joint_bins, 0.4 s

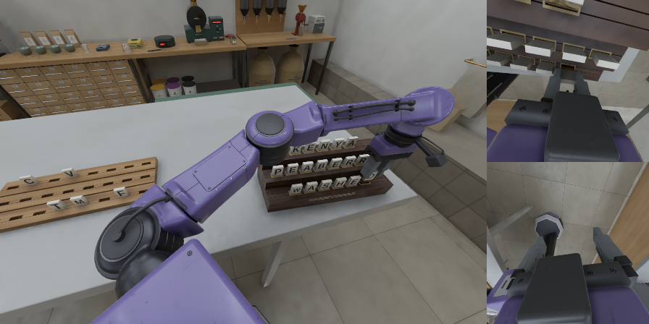R joints 167 51 29 62 7 -156 70, 431 -519 1386, 0 0 -100, -17 -99 0, 94. L joints 104 3 83 43 -36 -117 135, 626 39 1150, 0 0 -100, 82 -57 0, 29. Torso joints 839. Base. Head 45 46. Camera 107 57 1557, 49 49 -72, 71 -71 0

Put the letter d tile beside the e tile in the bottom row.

128 128 128 128 128 128 128 255 127 128 128 127 127 129 127 37 128 128 128 128 128 128
